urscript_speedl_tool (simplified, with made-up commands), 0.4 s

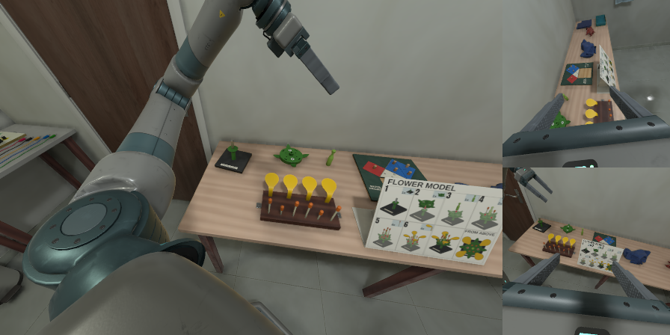R 467 36 -78, 4 62 78, 100 -2 -4, 128. L 183 132 465, 76 65 4, 1 5 -100, 113. Base. Head 39 44. Camera 1515, 0 70 72, 100 0 0

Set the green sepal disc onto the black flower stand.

right: speedl(in_tool([0.001, -0.001, 0.001, 0.00, 0.00, 0.00]), a=5)
right: rq_move(0)
left: speedl(in_tool([-0.139, -0.140, 0.124, 0.03, 0.02, -0.04]), a=5)
left: rq_move(137)
set_base([0.000, 0.000, 0.000])
set_head([0.00, 0.00])
